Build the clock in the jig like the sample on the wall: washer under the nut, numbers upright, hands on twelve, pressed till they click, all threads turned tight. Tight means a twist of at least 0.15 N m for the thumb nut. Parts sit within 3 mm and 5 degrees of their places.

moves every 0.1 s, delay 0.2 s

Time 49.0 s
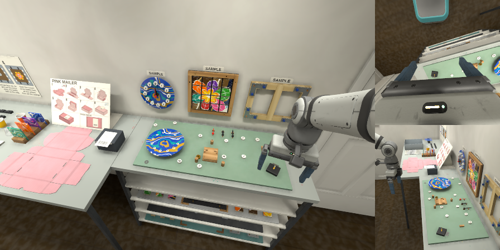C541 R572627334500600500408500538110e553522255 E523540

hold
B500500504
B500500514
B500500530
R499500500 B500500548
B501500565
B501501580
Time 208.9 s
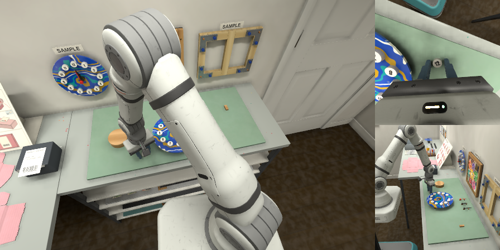C554 R454687342500600500420500440028e485545315 E493553

hold
hold
hold
R500490500
R501479501500498500500
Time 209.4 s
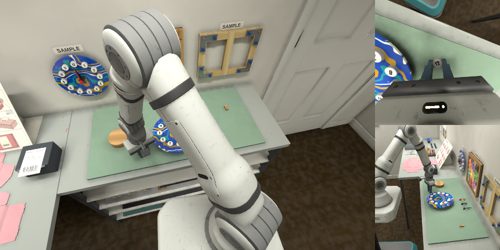C554 R454687342500600500420500440022e485545315 E493553

R505468506500490500500
R509466513500480500500
R514476520500469500500
R517490525500462500500
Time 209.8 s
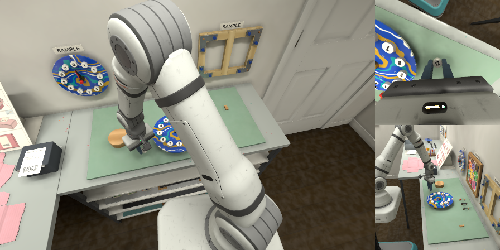C554 R456676345500600500430500429022e491538311 E493553

R518499528500458499500
R519500529500457499500
R519500528500457500500
R519500527500457500500
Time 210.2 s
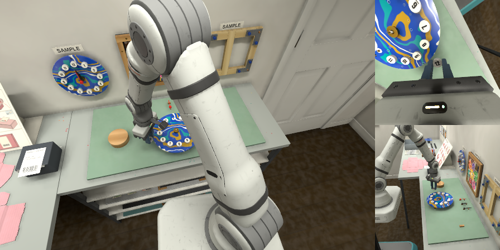C554 R463674356500600500480500402022e497538316 E493553

R519500528501456500500
R519500528501456500500
R519500528500457500500
R519500527500457500500
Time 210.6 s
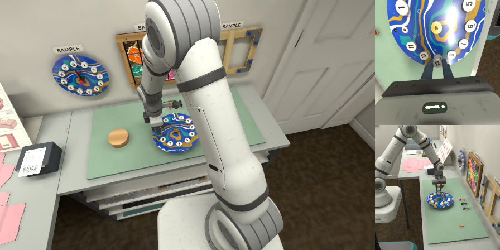C554 R471674368500600500541500409022e501540322 E493553

R519500528500457500500
R519499527501457500500
R517499526501459500500
R515500523500463499500
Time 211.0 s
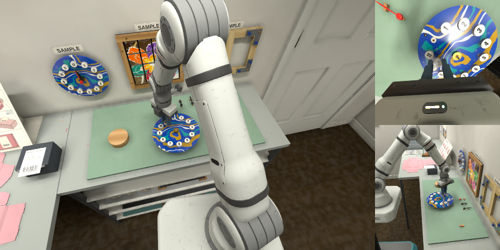C554 R479674379499600500586500449022e506542328 E493553

R511505517500474499500
R507509510500485500500
R503507504501493500500
hold
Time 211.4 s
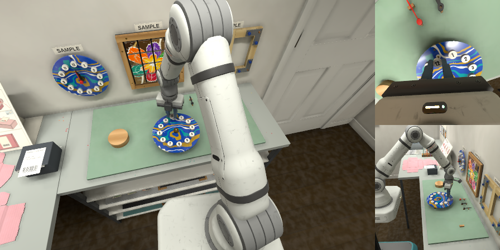C554 R483676387500600499599500486022e508545332 E493553

hold
hold
R501502500
R501505500499501500500
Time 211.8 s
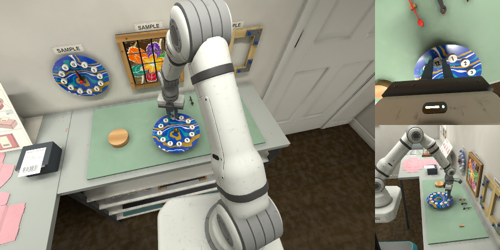C554 R483676387500600500599500488022e508546333 E493553

R501507500
R501507500
R500504500
hold
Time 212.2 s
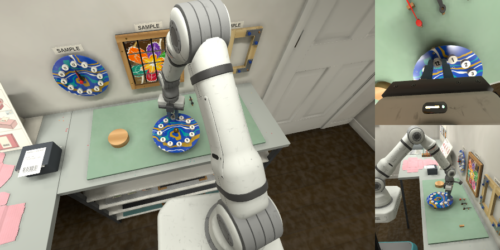C554 R484679387500600500599500487022e507547334 E493553

R500500500
hold
R500500500500500500510
R500500500500500500507
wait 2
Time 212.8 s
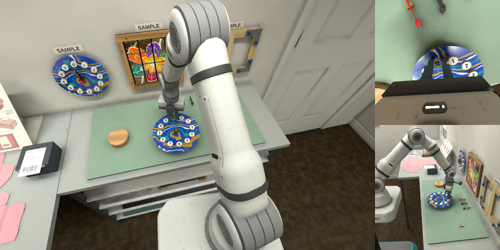C554 R484679387500600500599500487022e507548334 E493553

hold
hold
R500489499501501500500
R500479499501504500500
R500476498500515500500
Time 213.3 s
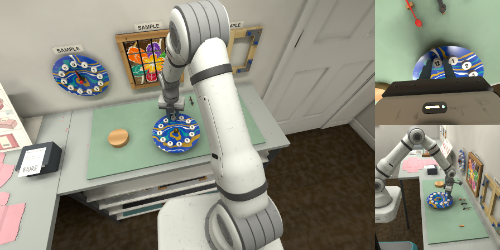C554 R484679387500600500599500487029e508547333 E493553

R499482497499528500540
R499490497500538500540
R499496496500543500540
R499499496500544500540
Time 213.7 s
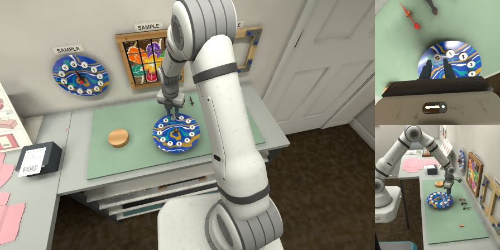C554 R484671386500600500592500460029e509542329 E493553

R498500496500544500540
R498500496500544500540
R499500496500545500536
R499500496500545500500
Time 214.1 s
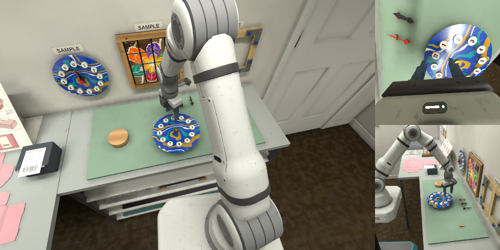C554 R483670385500600500551500414065e509542328 E493553

R499500496500544500500
R499500495500544500500
R499500496500544500500
R499500496500544500500
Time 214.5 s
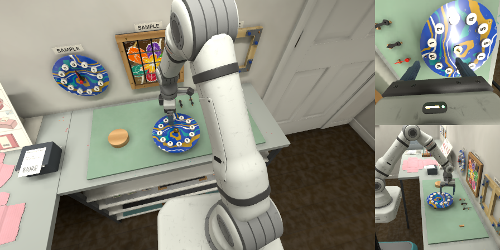C554 R483670383500600500489500401096e509541328 E493553

R499499496500544500500
R499500496500543500500
R498502496500539500500
R499510497500527500500
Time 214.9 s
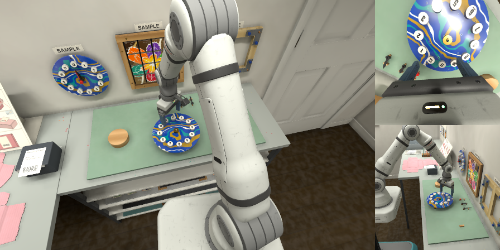C554 R482670381500600500432500426096e508541327 E493553

R499517498500514500500
R500516499500505500500
R500511500
R500507500
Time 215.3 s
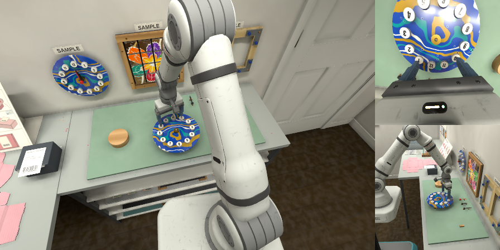C554 R482675380500600500412500453096e507543329 E493553

R500506500500500500500
hold
hold
R500507500
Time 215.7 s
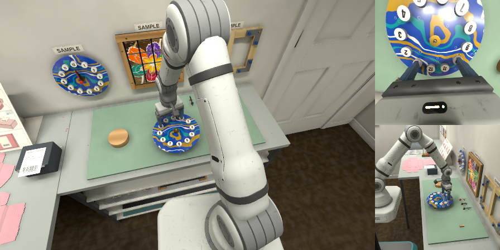C554 R482678381500600500412500453096e506544330 E493553

R500511500
R500516500
R500519500
R500520500
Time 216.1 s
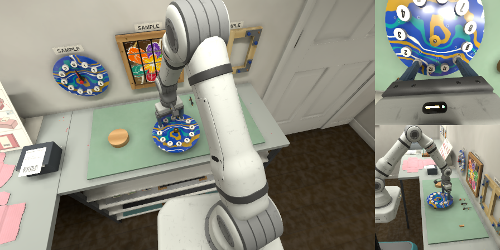C554 R481678381500600500411500453096e506545332 E493553

hold
hold
R500511500
R501502500
R502486500500503500500
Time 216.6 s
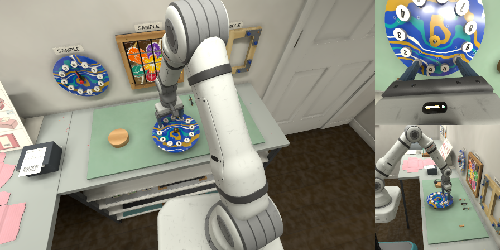C554 R481678381500600500411500454096e506545332 E493553

R504472501500508500500
R509472501500519500500
R513487503500529500500
R515501504500531500500
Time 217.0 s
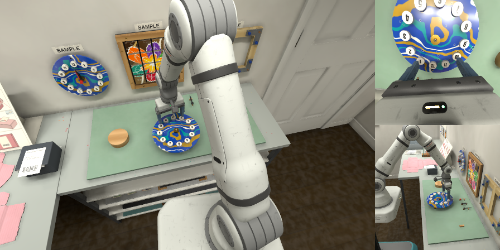C554 R483670381500600500406500466096e509540327 E493553

R513508503500527500500
R507514501500517500500
R503517501500508500500
R501515500
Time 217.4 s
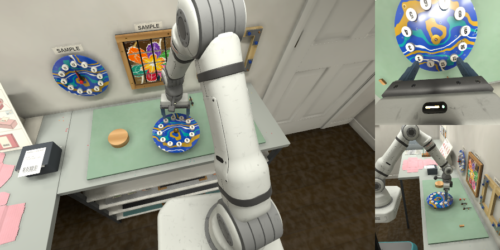C554 R488672382500600500400500502096e511541328 E493553

R500509500
R500507499
R500506500
R500504500
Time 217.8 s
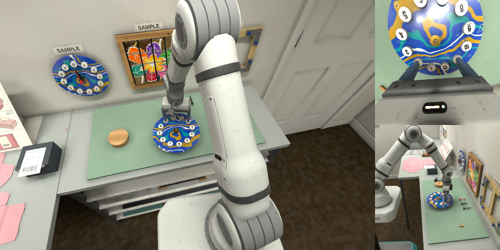C554 R489677382500600500400500504096e510543331 E493553

hold
hold
R500507500
R500511500
R500516500
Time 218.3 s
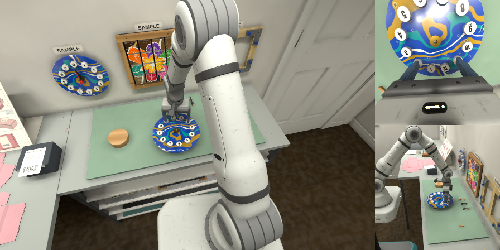C554 R488678382500600500400500504096e510544332 E493553

R500519500
R500520500
hold
hold
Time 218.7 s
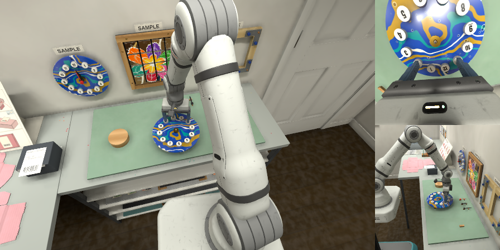C554 R488678383500600500400500504096e509544333 E493553

R500511500
R500502500
R501487500500503500500
R503472499500508500500
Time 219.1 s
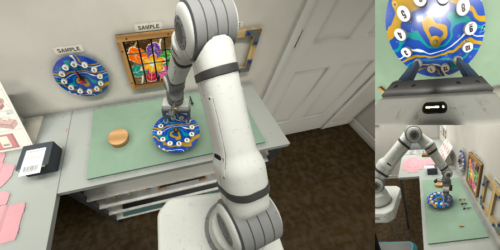C554 R489678382500600499400500504096e510544331 E493553

R509472497500519500500
R513486495500529500500
R514501496500531500500
R512509497500527500500
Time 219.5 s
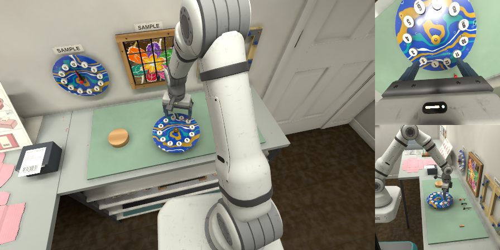C554 R492669381500600500404500529096e514538326 E493553

R508514497500517500500
R503517499500508500500
R500514500
R500510500
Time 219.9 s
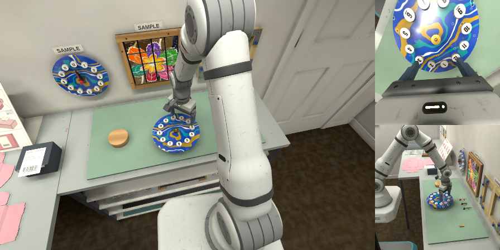C554 R495674380499600500416500553096e514540328 E493553

R500507500
R500506500
R500504500
hold
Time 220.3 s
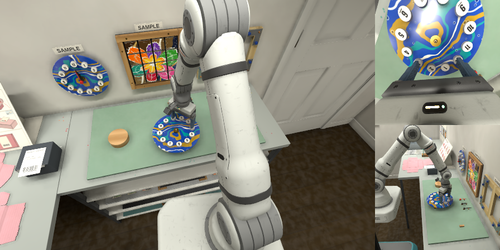C554 R495678380500600500416500554096e514542331 E493553

hold
R500507500
R500511500
R500515500
R500519500
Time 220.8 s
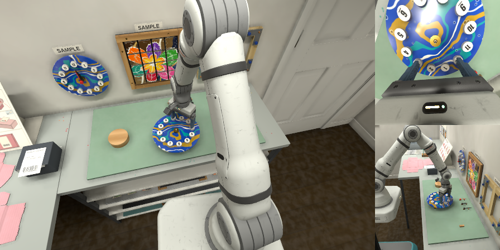C554 R495678381500600500416500554096e513542331 E493553

R500519499
hold
hold
R500508499
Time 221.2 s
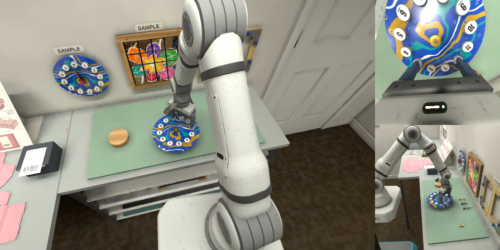C554 R495678381500600500416499554096e513543332 E493553

R499496498
R497476494
R492458487
R481465470
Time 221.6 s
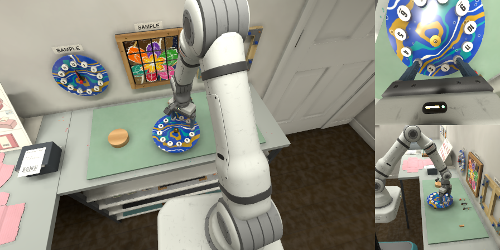C554 R495674379500600499416500554096e514540327 E493553

R471486456
R468506452
R473517458
R484523475
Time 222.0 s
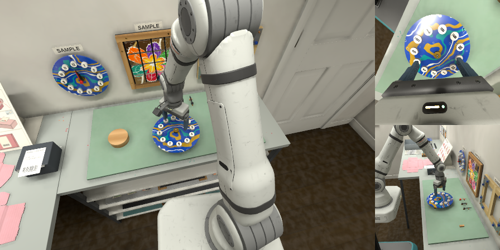C554 R485666364500600500416500554096e511532316 E493553

R494525491
R499519499
R500512500
R500507500
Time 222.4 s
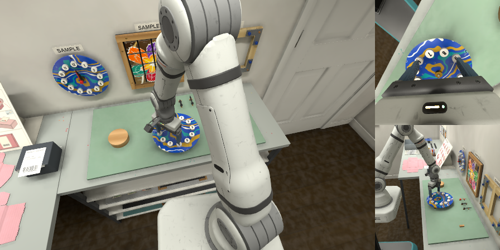C554 R481676357500600500416500554096e505536318 E493553

R500506500
R500504500
hold
hold
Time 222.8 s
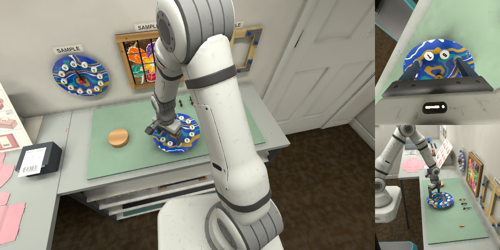C554 R481677357500600500416500554096e504537320 E493553

R500506500
R500510500
R500513500
R500516500
R500517500
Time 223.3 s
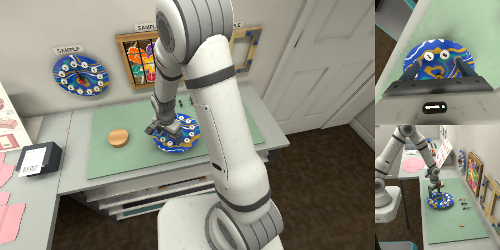C554 R480678358500600500416500554096e504537321 E493553

hold
hold
R500508500
R500499500
R502484500500497500500
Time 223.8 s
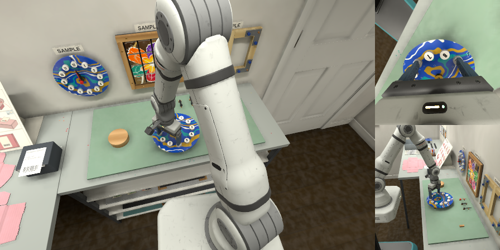C554 R480678358500600500415500553096e504537321 E493553

R504471499500491500500
R509474497500480500500
R513489496500471500500
R514502496500469500500
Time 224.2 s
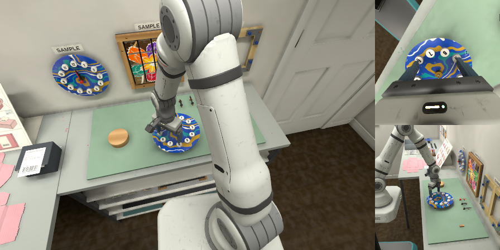C554 R482670357500600500411500546096e508532314 E493553

R512509496500473500500
R507514497500483500500
R503517499
R501514500
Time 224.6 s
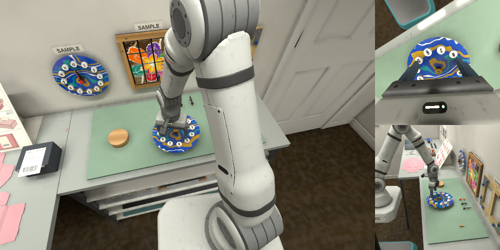C554 R487671355500600500400500507096e510532315 E493553

R500510500500500500500
R500507500
R500506500
hold
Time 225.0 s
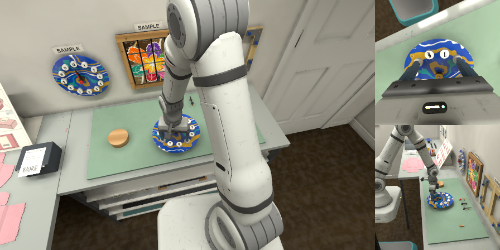C554 R487677355500600500400500504096e508535319 E493553

R500502500
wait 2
R500506500
R500509500
R500513500
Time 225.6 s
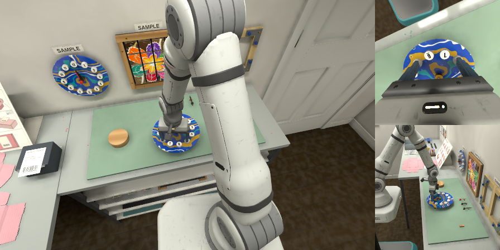C554 R488678356500600500400500504096e508535319 E493553

R500516500
hold
hold
hold
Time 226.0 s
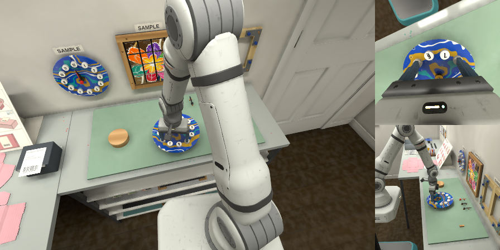C554 R487678356500600500400500504096e507536321 E493553

R499508500
R500499500499499500500
R501484500500496500500
R504471501500491500500
R509474501500481500500
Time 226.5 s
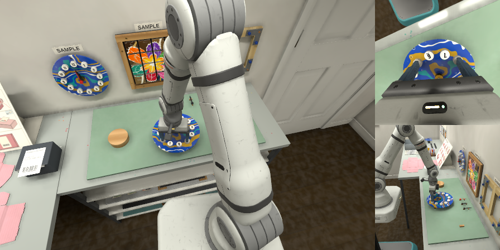C554 R488675355500600499400500502096e509534317 E493553

R513488503500471500500
R514502504500469500500
R512509503500473500500
R508514501500483500500
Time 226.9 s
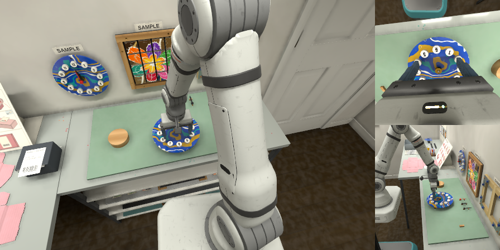C554 R492669356500600500405500468096e514531314 E493553

R503517500
R501514500
R500510500500500500500
R500507500
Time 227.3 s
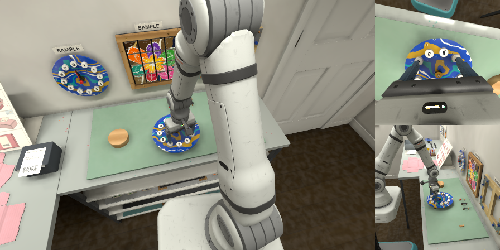C554 R494675357500600500411500454096e513534318 E493553

R500506500
R500504500
hold
hold
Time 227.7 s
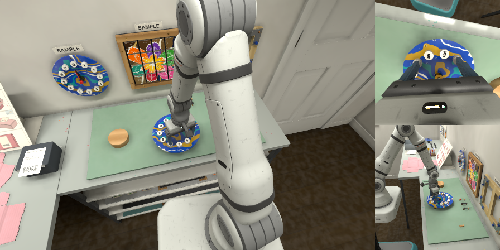C554 R494677357500600500411500454096e512535320 E493553

R500506500
R500509500
R500512500
R500515500
R500515500
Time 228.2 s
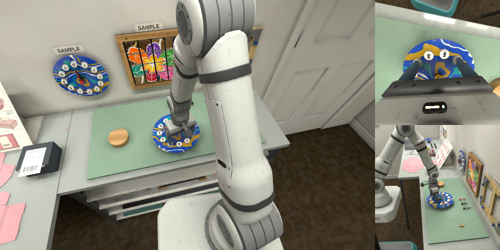C554 R494678357499600500411500453097e511535321 E493553

hold
hold
R500506500
R500495501
R500478505500501500500
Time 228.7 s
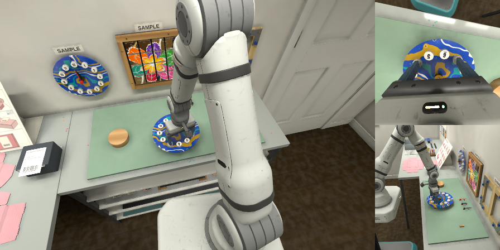C554 R494678358500600500412500453097e511535321 E493553

R500463513500502500460
R500469531500504500460
R499486549500506500460
R499499559500508500460
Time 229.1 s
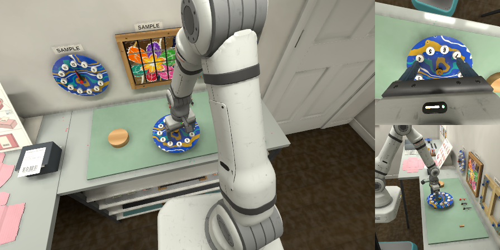C554 R494668361500600500411500455089e515531316 E493553

R499500560500508500460
R500500559500508500460
R499500559501507500466
R499501559501507500500
